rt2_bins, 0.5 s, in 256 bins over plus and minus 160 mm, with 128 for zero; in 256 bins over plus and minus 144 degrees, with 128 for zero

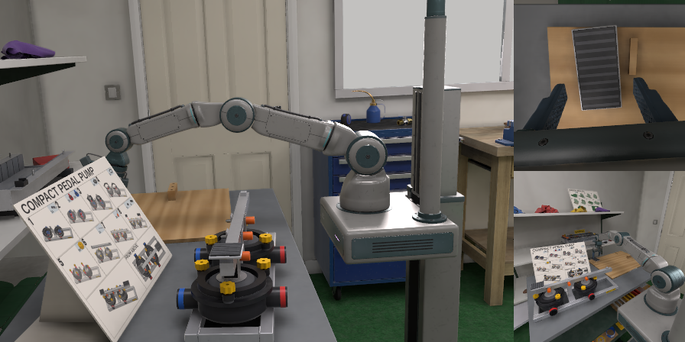R 823 -66 941, 26 3 -96, 10 -100 -1, 75. Base. Camera 466 1494 1399, -6 -97 -22, -100 7 -4

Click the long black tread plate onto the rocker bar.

0 136 130 97 128 128 128 82 128 128 128
